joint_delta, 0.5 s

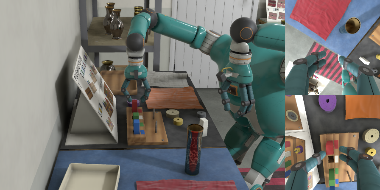R joints 136 62 -99 90 113 -81 -98, 558 -156 94, -2 2 -100, -87 49 3, 34, tips 0 -26 145, 12 25 146, -12 25 147. L joints 152 84 -103 90 -64 99 -55, 518 320 225, 0 0 -100, 0 -100 0, 31, tips 0 25 145, 12 -24 147, -12 -24 147. Torso joints 344. Base. Camera 1267 964 661, -51 -77 -38, -84 55 1

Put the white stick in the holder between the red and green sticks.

R546419528560520502594503t500498500i500502500m500502500 L499500500501500499500501t500501500i500500500m500500500 B500500500
